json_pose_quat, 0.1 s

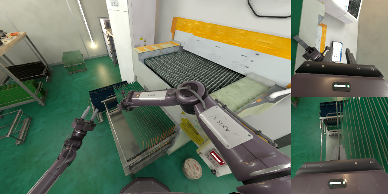R 642 153 734, 59 31 -74, 47 -88 0, 1. L 513 304 852, 75 -43 50, -26 51 82, 40. Base. Head -2 44. Camera 138 0 1318, 71 -2 -70, -3 -100 0
{"right": {"position": [0.642, 0.153, 0.734], "rotation": [0.086, -0.905, -0.226, -0.349], "gripper": 0.001}, "left": {"position": [0.513, 0.304, 0.852], "rotation": [0.810, 0.384, 0.316, 0.309], "gripper": 0.040}, "base": [0.000, 0.000, 0.000], "head": [-0.030, 0.771]}

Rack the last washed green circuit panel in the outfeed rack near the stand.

{"right": {"position": [0.642, 0.153, 0.716], "rotation": [0.088, -0.906, -0.227, -0.346], "gripper": 0.000}}
